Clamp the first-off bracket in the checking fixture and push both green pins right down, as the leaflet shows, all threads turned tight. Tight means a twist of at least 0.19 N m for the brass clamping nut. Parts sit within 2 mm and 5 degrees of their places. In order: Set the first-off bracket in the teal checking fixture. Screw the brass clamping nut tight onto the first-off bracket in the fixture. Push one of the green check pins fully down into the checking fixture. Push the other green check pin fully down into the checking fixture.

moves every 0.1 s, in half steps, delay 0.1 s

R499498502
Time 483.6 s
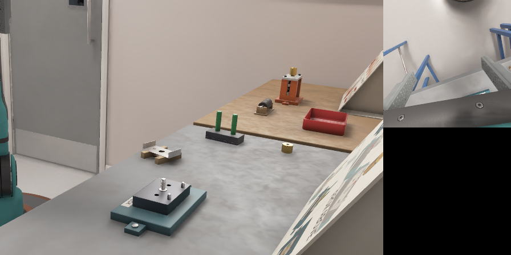C515 R404518436500600500553500585110

R503500505500498500500
R511504507499494498500
R528514512497484495500
R549526518494474492500
R568538523493466488500
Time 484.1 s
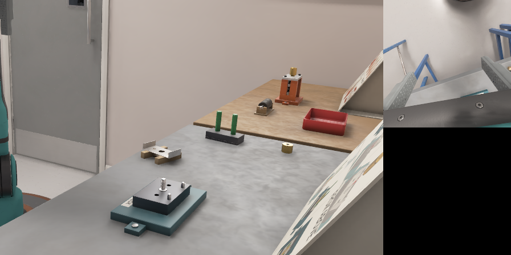C515 R406519437501600500551500586110

R581548529494460486500
R588552533494456484500
R592554534497452482490
R594552534497452482500
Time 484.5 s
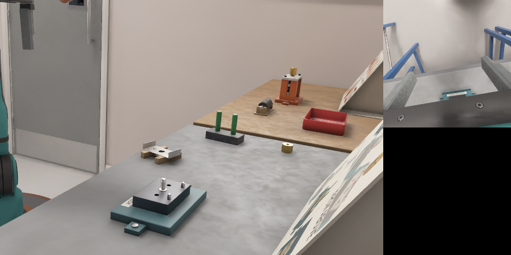C515 R418526440508600497532500595110

R594552534499452481500
R594552534499452481500
R594554534499452481500
R592554536501452482500
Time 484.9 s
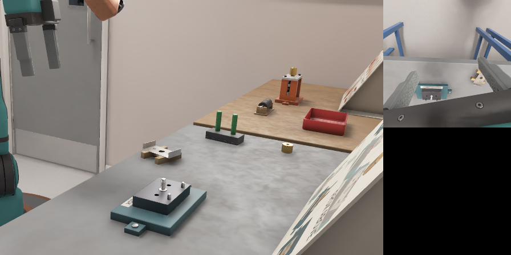C515 R433535445517598499505500600100

R594554536503452480500
R593554538503452480500
R593554538505452481500
R591554538505452483500
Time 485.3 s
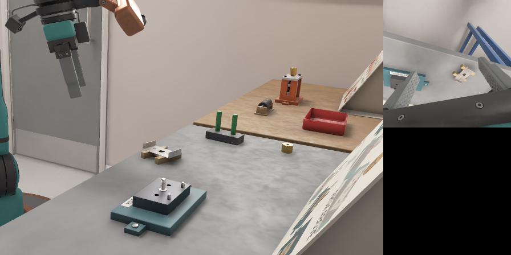C515 R448544451526596506479500598100

R591552538507452483500
R591552538509452484500
R591552540511452484500
R591552540511452484500
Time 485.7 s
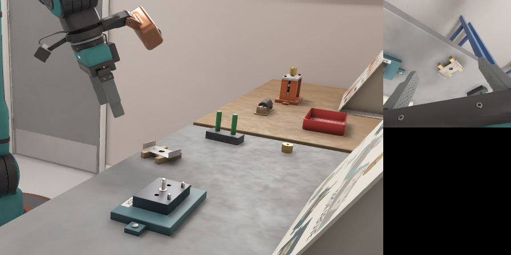C515 R463552456532593517453500588100

R589552539513454485500
R581550537512456487500
R572544532511460489500
R557534526509468490500
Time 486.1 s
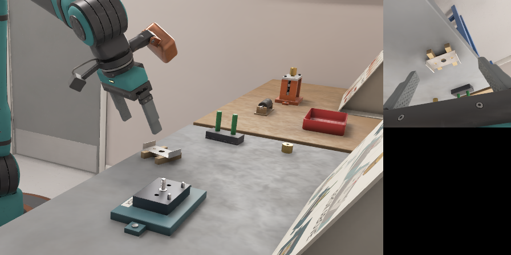C515 R478561462533589531432500573100

R540522519506478493500
R523512513505486495500
R511504507502494499500
hold
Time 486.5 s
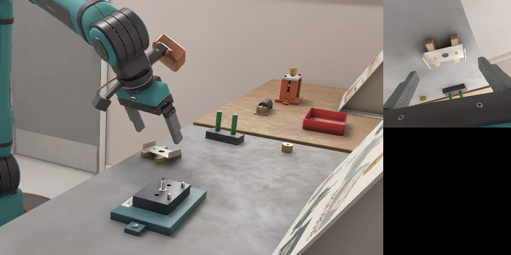C515 R485566466531586539422500562100

hold
R499498502
hold
hold
R499496504
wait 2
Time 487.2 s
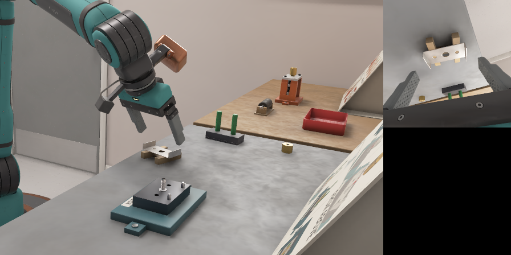C515 R486566466531586540421500561100

hold
R499500502
R501508504
R502518507
R506530510
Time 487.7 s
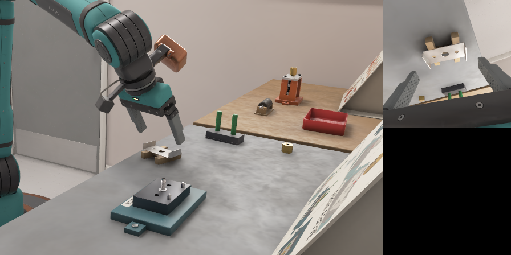C515 R486567466531586540421500561100

R508538510
R506534510
R504526507
R501514504
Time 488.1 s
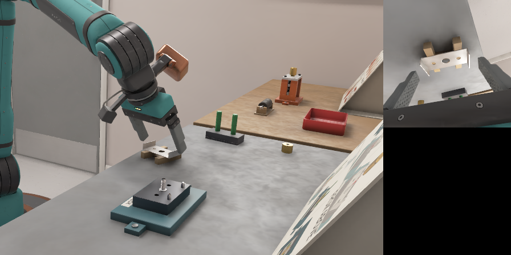C515 R487572468531586540421500561100

hold
hold
hold
R499496502500500500460
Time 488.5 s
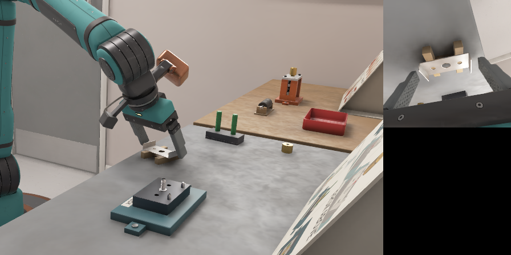C515 R488574468531586540421500561100

R499496502500500500460
R499498502500500500460
R498498501500500500460
R498498501500500500490
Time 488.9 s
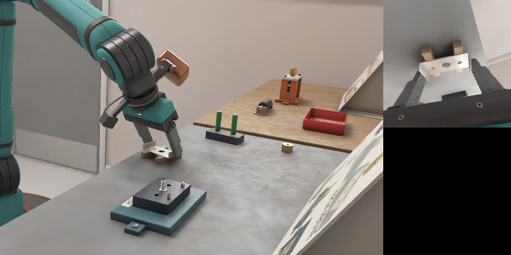C515 R488574468531586540421500562075

R498498501500500500490
R499494502500500500490
R499486502
R499472502
R498458501
R498452501
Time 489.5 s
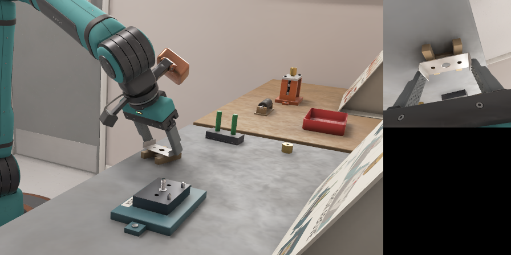C515 R488573468531586540421500562075

R498458501
R499470502
R499482502
hold
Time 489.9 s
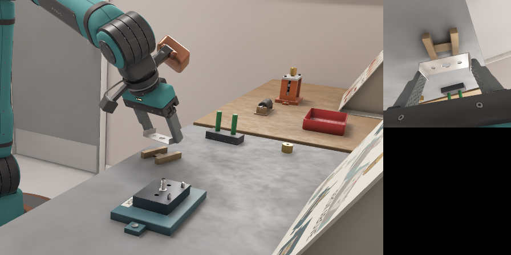C515 R488566468531586540421500562075

hold
hold
R500496494501504498500
R502496484501510498500
R503492466500520500500
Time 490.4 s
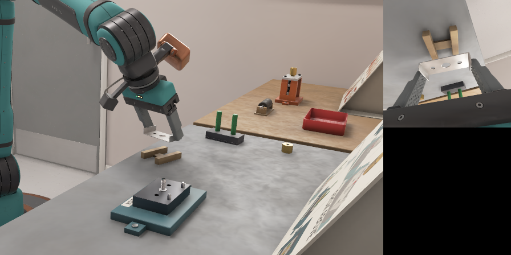C515 R488565468531586540421500562075

R505490452500530500500
R507488436498540499500
R508486427498546499500
R510484420498550499500
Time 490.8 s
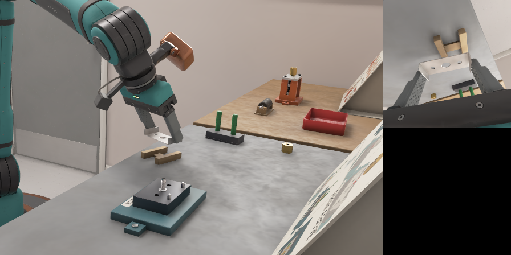C515 R489565461537586536431499572075

R510484418499552498500
R510486418499552498500
R508486417499552498500
R506486417498552499500
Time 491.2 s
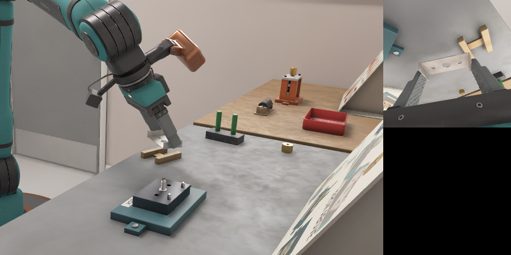C515 R490563448545586524454500589075

R506486417498552499500
R506486417498552499500
R506486417498552499500
R506486417498552499500
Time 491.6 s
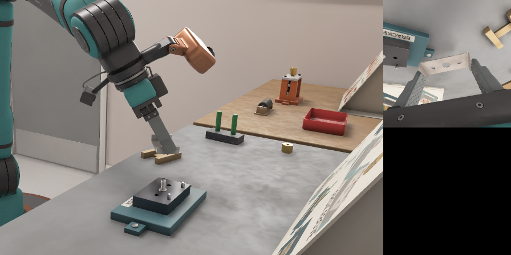C515 R491561434550586510481500598075

R506488417498552499500
R506496417498552499500
R506504419498550499500
R504510424498546499500
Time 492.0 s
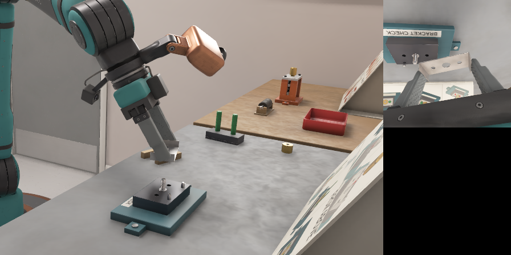C515 R492560420551586495510500600075

R501514436498540499500
R501512452498530499500
R500508469498522499500
R500504484
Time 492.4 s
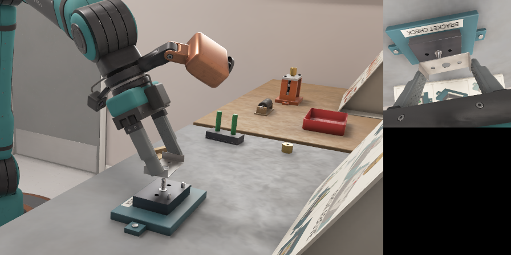C515 R493562409548586484533500595075

hold
hold
hold
hold
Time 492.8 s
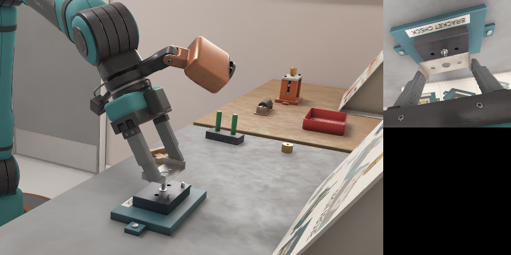C515 R493563407547586481538500593075

hold
hold
R499494504
hold
hold
R499496502
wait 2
R499502502
R499508502
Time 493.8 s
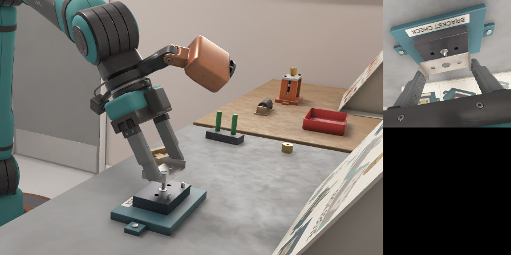C515 R493563407547586481538500593075

R499514502
R499518502
R498520501
R497520503
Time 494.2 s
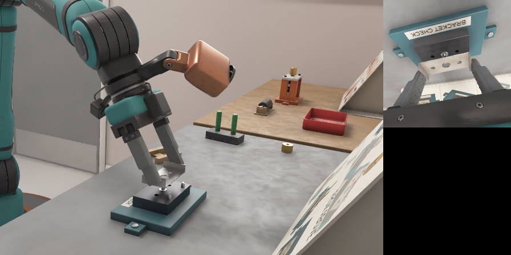C515 R493565407547586481538500593075

R497520503
R499518504
R499514502
R499508502
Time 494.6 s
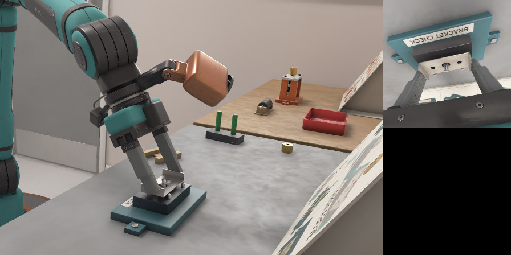C515 R493569407547586481538500593075

R499504502
hold
hold
R499500502499500502513
hold
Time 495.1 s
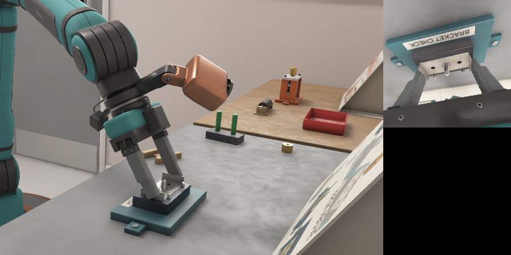C515 R493570407548586481538500593075

hold
hold
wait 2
R499486502
R501472504
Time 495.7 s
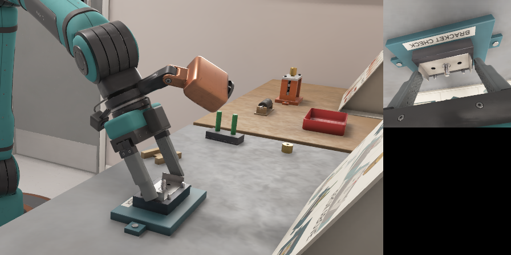C515 R493570407547586481538500593088

R506458510500498500500
R513450520501496502500
R530460541503492505500
R549472563504488509500
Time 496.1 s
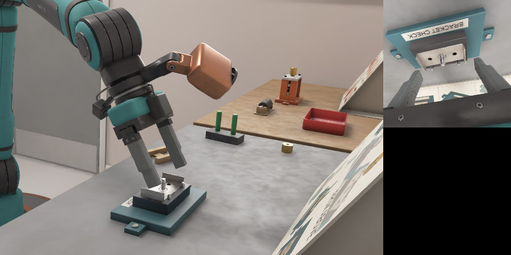C515 R494564408546587482537500593088

R567488587505482514500
R578498602504480516460
R583504612505478518500
R586506615505476518500
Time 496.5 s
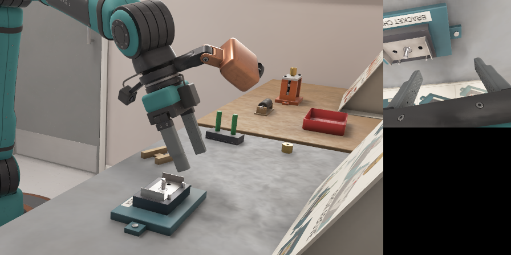C515 R505562421541590487528501596078

R586508617505476518500
R586508615503476518500
R584508617503476519500
R585510615503476519500
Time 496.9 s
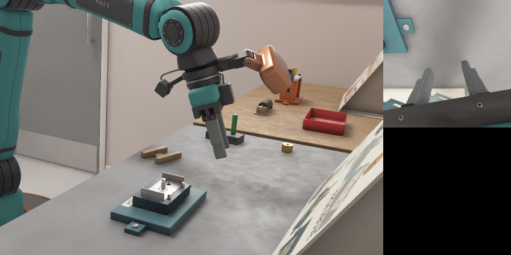C515 R519564440533594494515501599048

R585512615503476519500
R585510613503476518500
R585512613501476519500
R585510613501476519500
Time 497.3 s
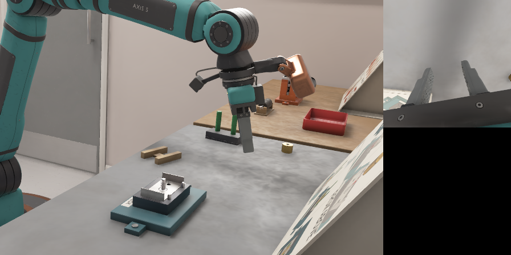C515 R533566458522597499501501600048

R585510613499478518500
R583510612499478518500
R582510610499478518500
R580510607499478518500
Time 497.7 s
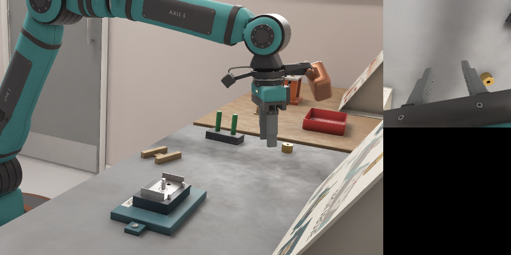C515 R547568476512599501489501599048

R573508597498480516500
R564506584498482514500
R545504562499486510500
R530502541500490506500
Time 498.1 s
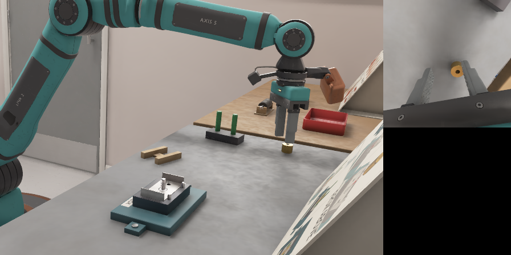C515 R559570491502600500477501597048

R514500523
hold
R501498502500500500500
hold
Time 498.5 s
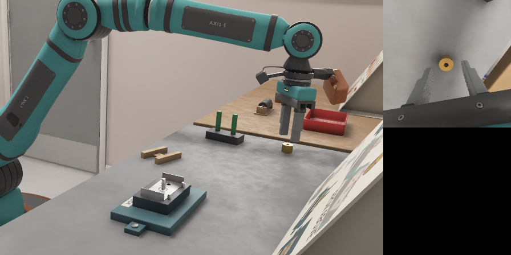C515 R562570495500600500474500597048

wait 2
R496496499
hold
R495496496
R495496496
R495496496
